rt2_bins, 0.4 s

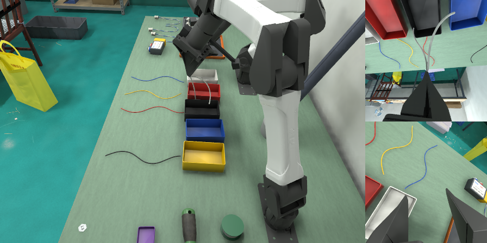R 309 -307 920, 63 3 -77, 55 -72 42, 75. L 295 -69 973, 48 -11 -87, 36 93 8, 0. Camera 299 598 1406, 2 -72 -69, -100 -4 2

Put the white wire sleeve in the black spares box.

0 128 128 128 128 128 128 0 105 142 110 141 137 121 255
